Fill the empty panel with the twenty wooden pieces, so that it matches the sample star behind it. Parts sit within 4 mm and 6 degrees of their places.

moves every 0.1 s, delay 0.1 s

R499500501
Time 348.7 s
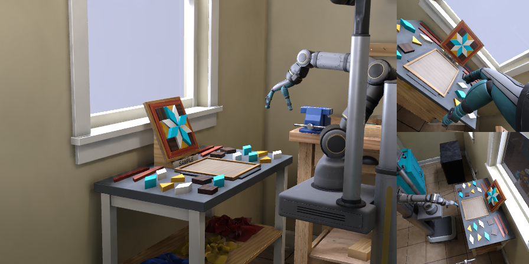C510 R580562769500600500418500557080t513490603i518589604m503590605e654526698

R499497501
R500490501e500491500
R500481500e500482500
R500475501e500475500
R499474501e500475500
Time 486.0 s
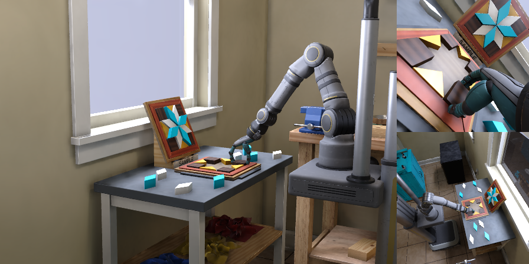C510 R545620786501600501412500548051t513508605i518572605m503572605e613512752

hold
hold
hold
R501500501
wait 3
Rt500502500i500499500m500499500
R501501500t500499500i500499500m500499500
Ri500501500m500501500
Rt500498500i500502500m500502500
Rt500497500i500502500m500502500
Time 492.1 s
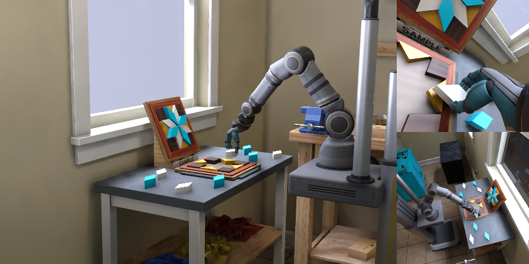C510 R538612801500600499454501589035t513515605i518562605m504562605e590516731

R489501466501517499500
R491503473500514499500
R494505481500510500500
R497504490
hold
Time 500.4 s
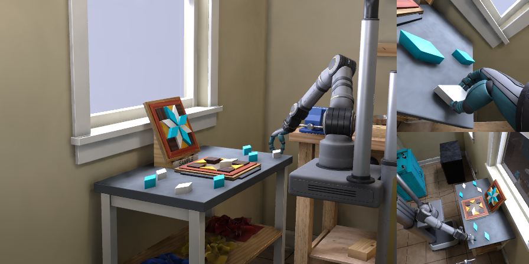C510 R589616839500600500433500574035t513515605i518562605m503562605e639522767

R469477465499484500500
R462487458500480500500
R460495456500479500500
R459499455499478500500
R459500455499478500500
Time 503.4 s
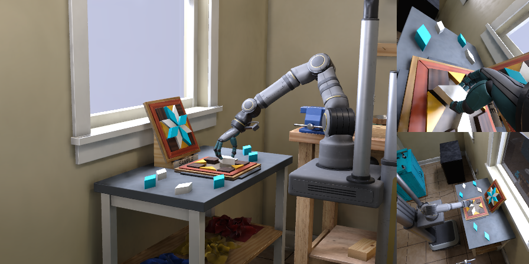C510 R530613772500600499404500472035t513515605i518562605m503562605e620524769

R500511501
R500511500
R500510500
R500510500
R502507499
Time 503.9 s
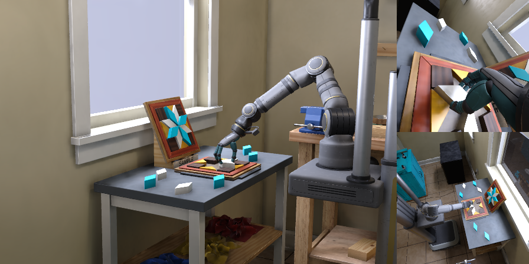C510 R530618772500600499404499472035t513515605i518562605m503562605e618527772

R503503498
hold
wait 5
R501499500
hold
hold
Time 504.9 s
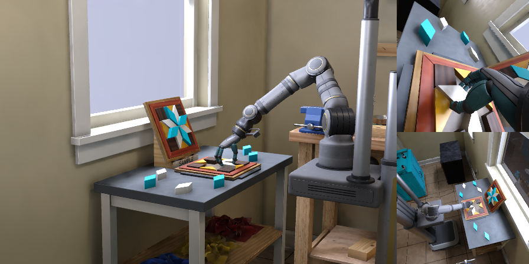C510 R531619771500600499404499472035t513515605i518562605m503562605e619526772

R500500500
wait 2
Rt500503500i500498500m500498500
R500501500t501500500i500499500m500499500
Rt500499500i500501500m500501500
Rt500498500i500502500m500502500
Rt500498500i500503500m500503500
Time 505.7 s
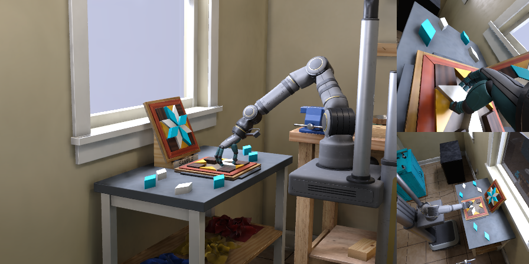C510 R531619771500600499404499472037t513513605i518563605m503563606e619527772

R499499499t500497500i500503500m500503500
R496491493500501500500t500494500i500505500m500506500
R491484485501503500500
R483484471501506500500t500498500
R475490458500508500500
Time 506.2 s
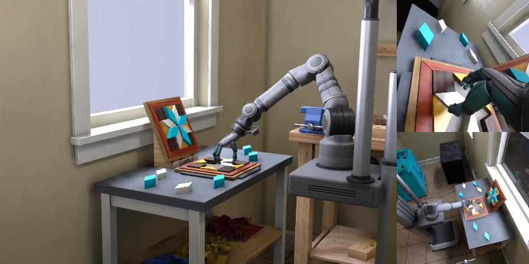C510 R527614764500600500403500477048t513508605i518569605m503570606e616522767

R471496449500510500500
R470499447500510500500
R470500447500511500500
R470500448500510500500
R470499448500510500500
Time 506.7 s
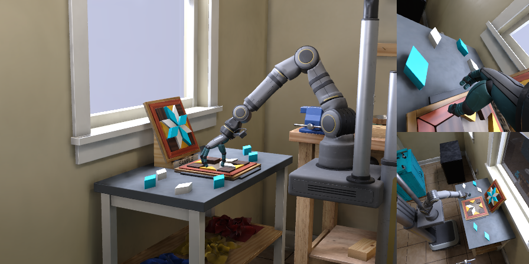C510 R515614742501600500400501492048t513509605i518569605m503570606e599515746

R471498448500510501500
R470498448500510501500
R470498448500510501500
R470499447501510500500e482514438
R470499447501510500500e485518441
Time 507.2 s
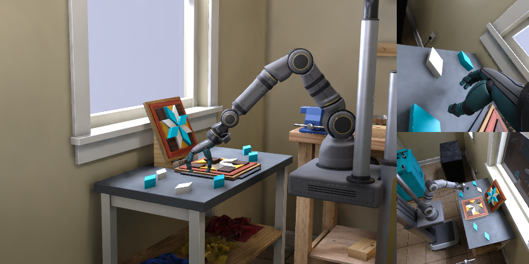C510 R501614718500600499400500508048t513509605i518569605m503570606e588517718

R472500451501509500500
R476502456501508501500
R482505466501507501500
R487507476500505501500
R493505488
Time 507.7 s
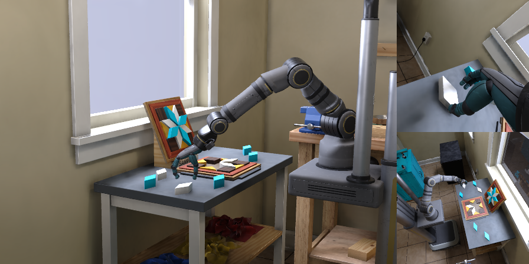C510 R491615700500600500402500521048t513509605i518569605m503570606e584526699

hold
R500501500500500500500
hold
hold
hold
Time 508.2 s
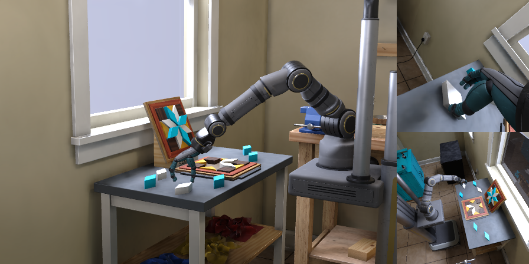C510 R490616698500600500402500521048t513509605i518569605m503570606e583528698

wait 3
R500499502
hold
hold
R501499501
hold
hold
R500506501
R500512502500501500500
R500515502
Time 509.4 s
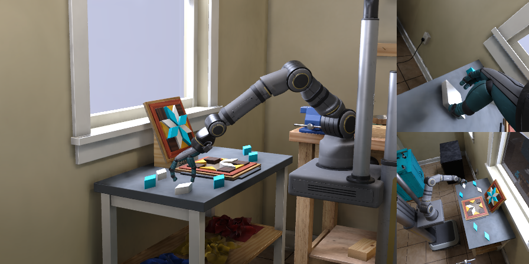C510 R490618699500600500402500522048t513509605i518569605m503570606e583528698

R501513502
R501508501
hold
hold
hold
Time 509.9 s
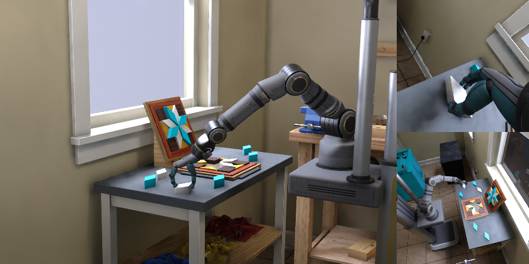C510 R491622699500600500402500522048t513509605i518569605m503570606e582530697

Rt500504500i499497500m500497500
Rt500506500i499495500m500495500
Ri500495500m500495500
Rt500504500i500495500m500494500
Rt500504500i500496500m500494500
Rt500504500i500495500m500494500
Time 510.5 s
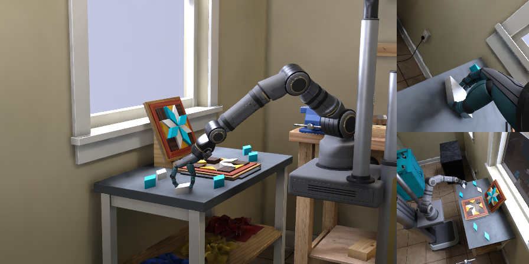C510 R491622699500600500402500522035t513514605i518562605m503562606e582530697

Rt500502499i500499500m500499499
Rt500505499i500499500
R500498502
R502489508500501500500i500497500m500498500
R505479517500502500500m500497500
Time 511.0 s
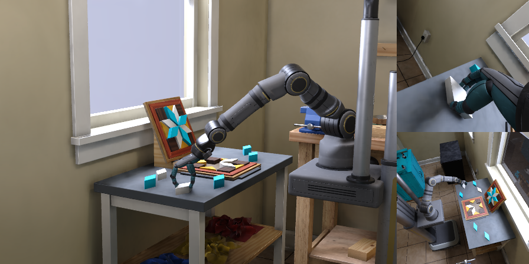C510 R491621700500600500403500522035t513515604i518563605m503563605e582529698

R511477534500504500500
R515481549500505500500
R518489559500506500500
R519494562500507499500
R519497562500507499500
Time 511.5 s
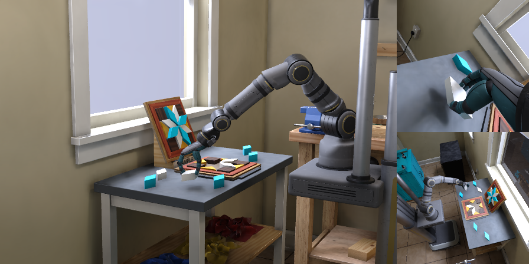C510 R497613721500600500405500530035t513515604i518562606m503562606e586521708

R519498562500507500500
R519498563500507500500
R519498562500507500500
R519498562500507499500
R519497561500507500500
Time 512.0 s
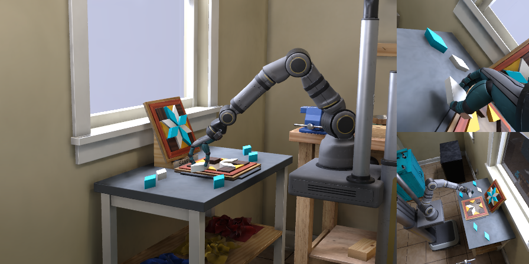C510 R506613749500600500409500541035t513515604i518562606m503562606e589517722

R518498558500506500500
R516498552500506500500
R513499542
R510499530500503500500
R506499517500502500500
